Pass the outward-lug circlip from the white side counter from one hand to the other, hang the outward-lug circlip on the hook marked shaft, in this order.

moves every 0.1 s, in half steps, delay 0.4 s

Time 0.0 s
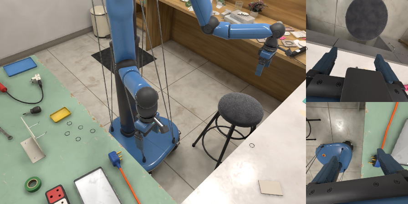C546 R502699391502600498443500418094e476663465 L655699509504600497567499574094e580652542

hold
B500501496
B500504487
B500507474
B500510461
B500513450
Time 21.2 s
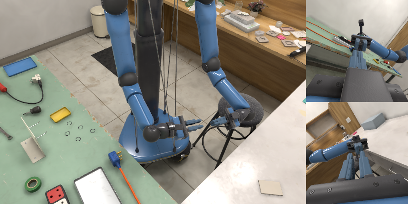C546 R563707420595507532527538411016e476692474 L574709423413474457468462587001e585692510

hold
hold
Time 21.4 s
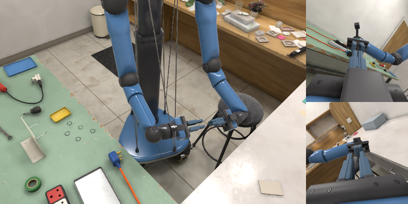C546 R564707420594506532528537412016e477692473 L572709423414469459472462588001e585691508

hold
R504500502
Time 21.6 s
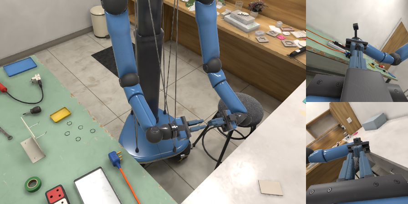C546 R564707420594506533528537412016e477692473 L572709423414468459472463588001e585691507

R511500505
R516502505
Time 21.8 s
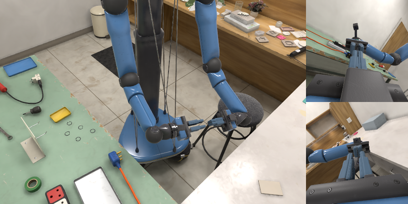C546 R564707420594506532528537412016e477692473 L572709423414468459472463588001e585691508

R519502506
R518502507
R512500506
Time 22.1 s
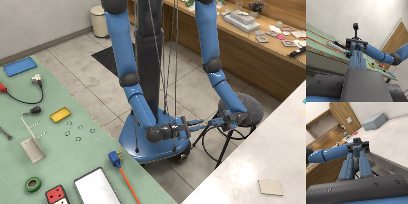C546 R565707420594506532528537412016e477692474 L572709423414469459472463588001e585691508

R506500501
hold
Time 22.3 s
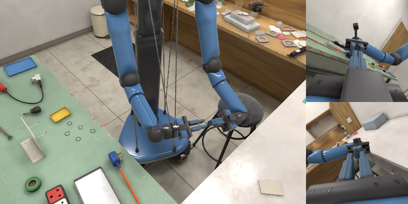C546 R567707421594506532528537412016e478691473 L572709423414469459472463588001e585691508

hold
R500500503500500500484
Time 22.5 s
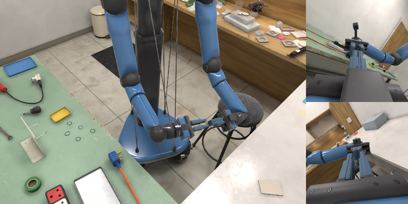C546 R569708422594506533528537412016e479691474 L572709423414469459472463588001e585691508

hold
hold
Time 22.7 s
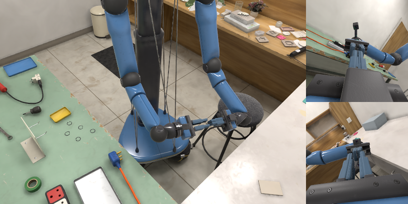C546 R569708421594506532528537412016e479691473 L572709423414469459472463588001e585691508

R500498500
hold
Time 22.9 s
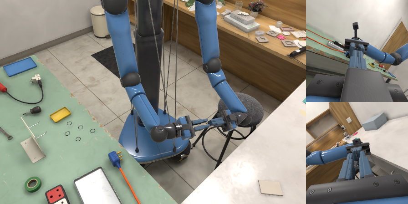C546 R569708422594506532528537412016e479691473 L572709423414469459472463588001e585691508

hold
hold
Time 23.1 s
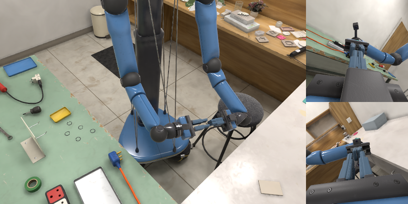C546 R569708422594506532528537412008e479691474 L572709423414469459472463588001e585691508

hold
hold
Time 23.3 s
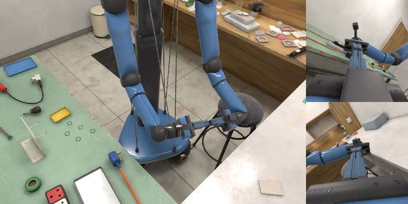C546 R569708422594506532528537411001e479691474 L572709423414468459472463588001e585691508

hold
R498498501
hold
hold
L502500499500500500519
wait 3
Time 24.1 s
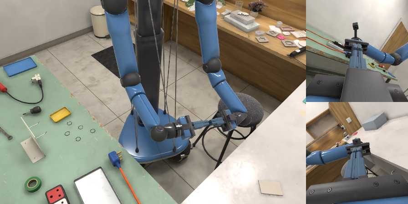C546 R569708422594507532528537411001e479691474 L572708423414468460472463588001e585691508

hold
hold
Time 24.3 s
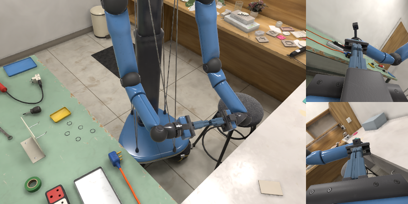C546 R569708422594507532528537411001e479691474 L572708423414468460472463589001e585691507

hold
hold
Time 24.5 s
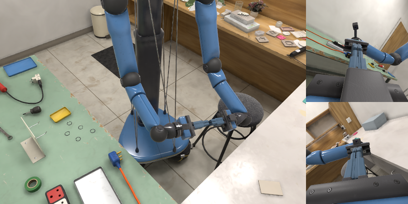C546 R569708422594506532528537411001e479691474 L572709423414468460472463589011e585691507

L502502503
L510504507
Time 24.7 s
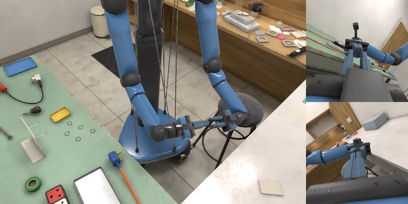C546 R569708422594506532528537412001e479691474 L572709423414468460472463588020e585691507

L519506509502500499500
R497500500 L524508509504498495500
R489500495498500504500 L518510504507496490500
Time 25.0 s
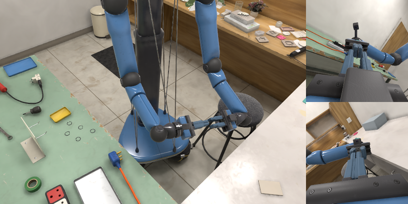C546 R569708422594506532528537412001e479691474 L572709423414468460472463588020e585691507

R478502491494502512500 L504508495514494482500
R465504486490504517500 L492502489518490477500
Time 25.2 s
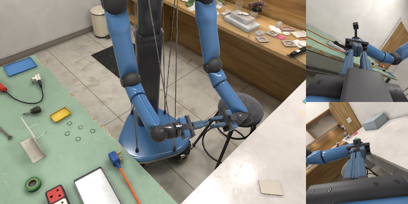C546 R569708422594506532528537412001e479691474 L574710424414469459472462588020e586691507

R454506482488504521500 L487500485520488473500
R449508478486502525500 L483500483520486470500
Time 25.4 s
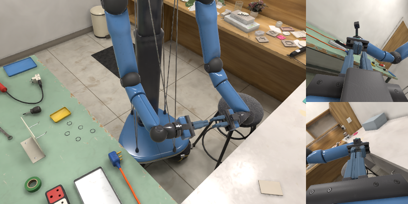C546 R568708421594508532527537411001e478691474 L577711424414473457469461587020e587691509

R446508477487502527500 L484500482520486470500
R447508475487504527500 L487502482521488472500
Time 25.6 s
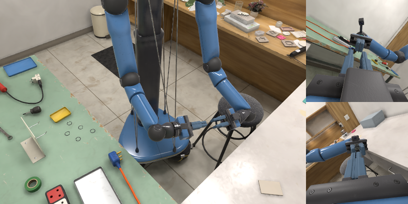C546 R564708420594515531524536410001e477692475 L576711423413484453462458583020e584693513

R448508476485504526500 L487502482521488472500
R448508476485502526500 L485502483520488473500
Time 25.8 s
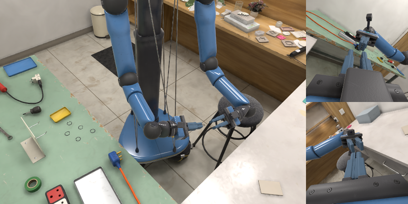C546 R558709417592525529520533408001e475692475 L574711421415498447453457577020e581695517

R446506477486502525500 L487500485520488473500
R446504477486504525500 L487500485521488472500
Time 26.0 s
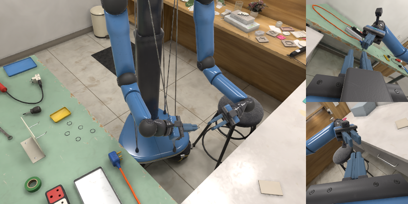C546 R552710414590536526515530406001e474693475 L573712419418512444445456571020e578696519

R445506476487504527500 L487502485521486472500
R445508476487502527500 L488500484521486472500
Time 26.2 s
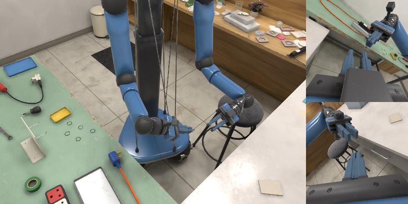C546 R546711412586547522511525404001e472693475 L571712417423525442437457565020e576697520

R445506476485502526500 L489500485520488470500
R445506476485504526500 L489500485520488470500
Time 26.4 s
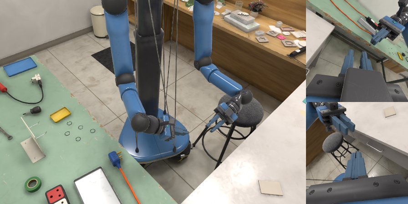C546 R540712409581556518507521403001e472693474 L570712415429538441430459558020e575697521

R445506476487504527500 L489498488521488472500
R443504477487504527500 L489498488521488472500
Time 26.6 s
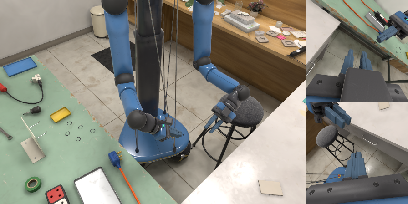C546 R534712406575564514504517402001e471693474 L568712414437551441422463551020e574697520

R442504475485504526500 L491498487521488472500
R444506474485504526500 L491498487521488472500
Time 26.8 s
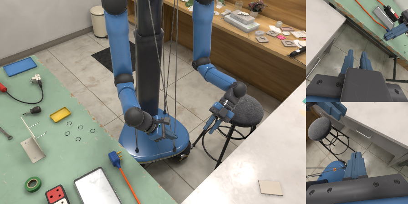C546 R528713404569572509501511401001e470692473 L567712412446562443416469544020e573696519

R445504476487504527500 L491496487520488470500
R445502476487502527500 L490496490520488473500
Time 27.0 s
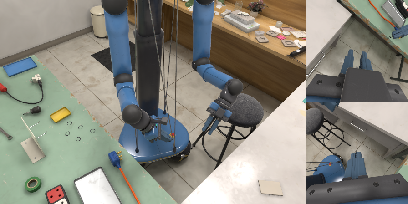C546 R521714401561579504499506400001e470692473 L566712411456572446411475538020e572696515

R445502476486502525500 L490496490520488473500
R454502482488504521500 L494498492518490477500
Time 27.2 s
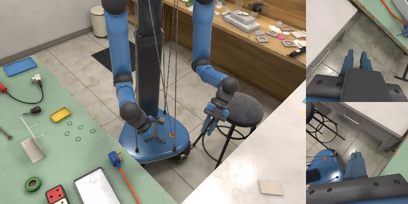C546 R515714398553585498497500400001e469692472 L565712409467580450407482532020e571695511

R469502488493502515500 L494496495511494485500
R485500493496500508500 L496498498506496491500
